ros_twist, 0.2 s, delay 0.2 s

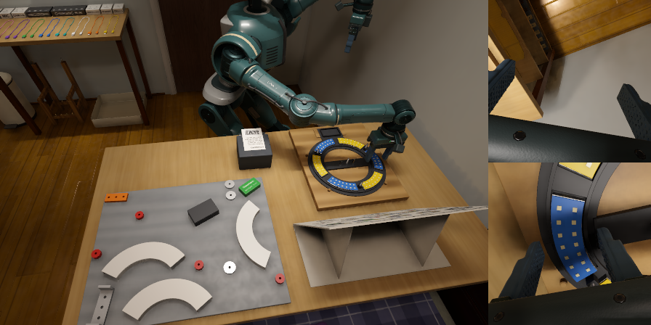R 626 -210 47, 0 0 -100, -82 -58 0, 58. L 389 150 266, 0 0 -100, 0 100 0, 110. Base. Camera 481 -1032 792, -28 59 -76, 90 44 1

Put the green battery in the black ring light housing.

right_twist: {linear: {x: -0.025, y: -0.020, z: 0.122}, angular: {x: -0.03, y: 0.02, z: 0.13}}
right_gripper: {position: 0.058}
left_twist: {linear: {x: 0.000, y: 0.000, z: 0.000}, angular: {x: 0.00, y: 0.00, z: 0.00}}
left_gripper: {position: 0.110}
cmd_vel: {linear: {x: 0.000, y: 0.000}, angular: {z: 0.00}}
